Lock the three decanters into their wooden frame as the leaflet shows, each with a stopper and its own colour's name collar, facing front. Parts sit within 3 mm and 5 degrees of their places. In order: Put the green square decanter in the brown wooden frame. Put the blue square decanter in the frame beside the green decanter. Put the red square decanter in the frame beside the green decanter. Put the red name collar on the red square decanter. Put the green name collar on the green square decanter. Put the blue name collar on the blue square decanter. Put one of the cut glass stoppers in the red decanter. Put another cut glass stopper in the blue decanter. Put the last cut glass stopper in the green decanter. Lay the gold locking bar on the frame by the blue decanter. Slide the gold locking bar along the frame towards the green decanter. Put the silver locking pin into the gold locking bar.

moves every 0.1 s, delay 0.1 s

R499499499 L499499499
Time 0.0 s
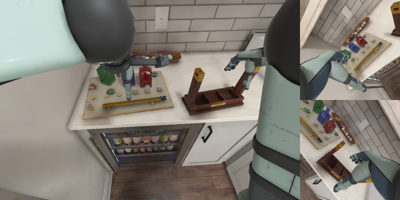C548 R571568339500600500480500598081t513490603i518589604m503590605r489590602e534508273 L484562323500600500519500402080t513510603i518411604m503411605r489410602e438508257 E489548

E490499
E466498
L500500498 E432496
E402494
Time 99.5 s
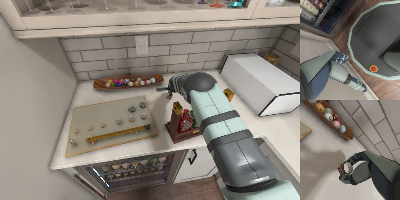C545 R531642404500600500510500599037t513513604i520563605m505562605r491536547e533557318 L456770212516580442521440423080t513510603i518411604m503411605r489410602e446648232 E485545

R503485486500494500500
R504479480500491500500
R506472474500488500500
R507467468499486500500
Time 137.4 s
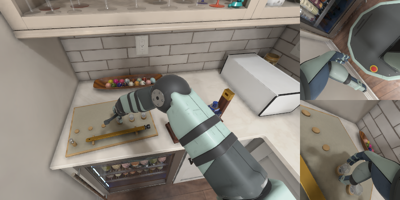C545 R457648363499600499449500586044t513511605i520567605m506568605r492534556e512553308 L456770212516580442521440423080t513510603i518411604m503411605r489410602e446648233 E485545

hold
R501499499
Rt500504500i500496500m500497501
Rt500505500i500495500m500495501
Rt500505500i500495500m500495500
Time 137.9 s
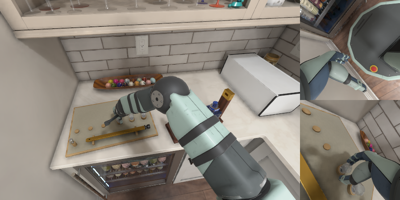C545 R457648363499600499449500586038t513514605i520564605m506565606r492534556e512554308 L456770212516580442521440423080t513510603i518411604m503411605r489410602e446648233 E485545

Rt500505500i500495500m500494500
Rt500504500i500495500m500494500
Rt500504500i500495500m500495500
Rt500504500i500494500m500494500
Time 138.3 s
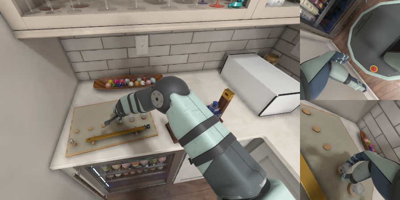C545 R457648363499600499449500586027t513519605i520559606m506558606r492534556e512554308 L456770212516580442521440423080t513510603i518411604m503411605r489410602e446648233 E485545

Rt500505500i500499500m500494500
Rt500503499i500498499m500498499
Rt501509498i499495499m499496498r500500498
Rt501513497i499493498m499495497
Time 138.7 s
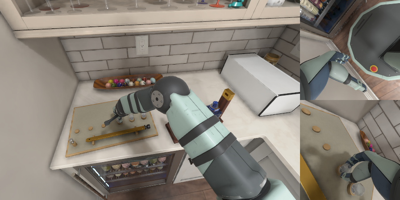C545 R457648363499600499449500586024t513520605i520557605m505556606r492534555e512553308 L456770212516580442521440423080t513510603i518411604m503411605r489410602e446648233 E485545

Rt501512497r500500497
Rt501512497i499492498m500494498
Rr500500498
Rt500512497r500500498
Rr500500498
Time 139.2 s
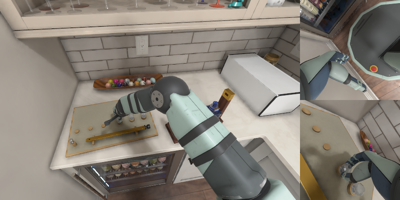C545 R457648363499600499449500586023t513521604i520557605m505556605r492534552e512554308 L456770212516580442521440423080t513510603i518411604m503411605r489410602e446648233 E485545

hold
R501496499r500500498
R501491499
R503484499
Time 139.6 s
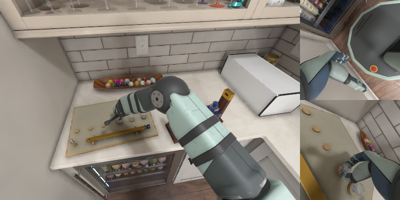C545 R457647363499600499449500586023t512521604i520557605m505556605r492534550e512552307 L456770212516580442521440423080t513510603i518411604m503411605r489410602e446648233 E485545

R506478499r500501498
R513475501500499500500
R525478503500497500500
R536479505501495500500
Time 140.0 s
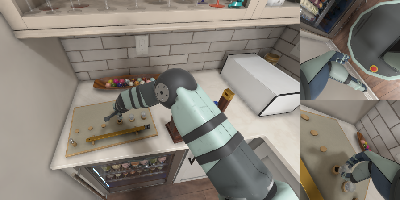C545 R461638363499600499448500586023t512521604i520557605m505556605r492535548e518544307 L456770212516580442521440423080t513510603i518411604m503411605r489410602e447648233 E485545

R544478507501494500500t501512497r500501499
R548476507500493500500
R549476506500493499500
R549476505500495499500
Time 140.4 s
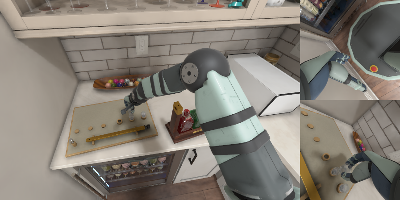C545 R479629366499600500441500581023t512521604i520557605m505556605r492536547e533533307 L456770212516580442521440423080t513510603i518411604m503411605r489410602e446648233 E485545

R548476505500496500500
R548477506
R548477506
R549478504
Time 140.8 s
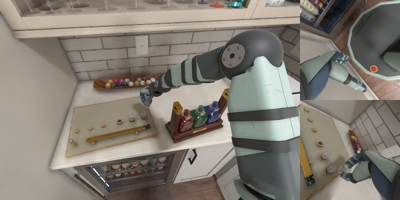C545 R500619369499600500437499578023t512521604i520557605m505556605r492536547e549526304 L456770212516580442521440423080t513510603i518411604m503411605r489410602e446648233 E485545

R549478501499501499500
R548479496499502499500
R547481487500503500500
R545484478500503500500
